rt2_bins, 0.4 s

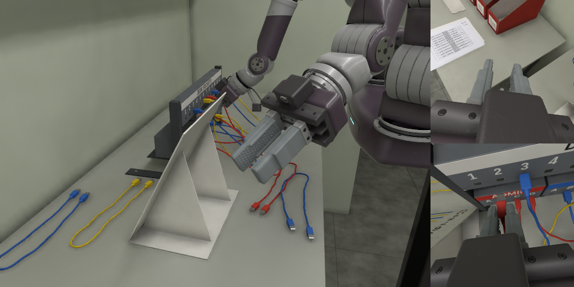R 553 -79 204, 70 0 -71, 1 -100 0, 14. L 320 526 364, 55 64 -53, 76 -65 -1, 29. Base. Camera 265 902 563, 24 -88 -41, -97 -26 -1

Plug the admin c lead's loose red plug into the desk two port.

0 141 127 128 129 129 128 254 128 128 128 128 128 128 177 128 128 128
